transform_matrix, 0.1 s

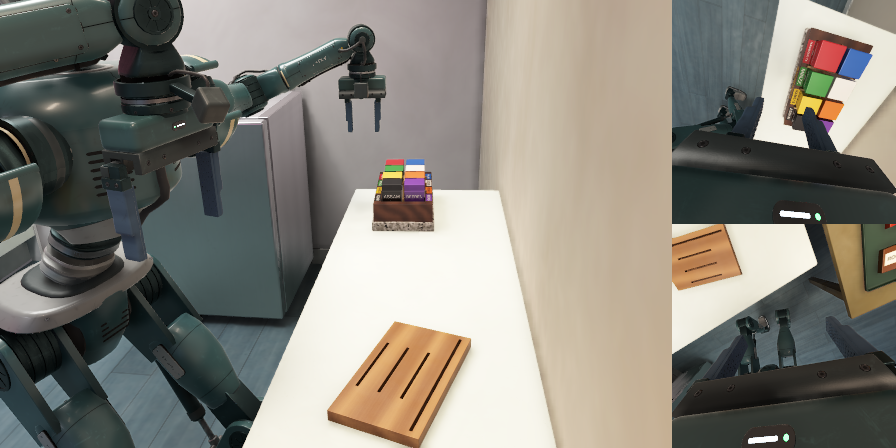R 366 -199 331, 0 0 -100, 0 -100 0, 110. L 187 671 222, 0 0 -100, 95 32 0, 55. Base. Camera 775 -619 557, -43 82 -39, 89 45 -5
right matrix: 1.000 0.000 0.000 0.366 0.000 -1.000 0.000 -0.199 0.000 0.000 -1.000 0.331; gripper: 0.110
left matrix: -0.321 0.947 -0.001 0.187 0.947 0.321 -0.001 0.671 0.000 -0.001 -1.000 0.222; gripper: 0.055
base: 0.000 0.000 0.000

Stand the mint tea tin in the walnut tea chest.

done
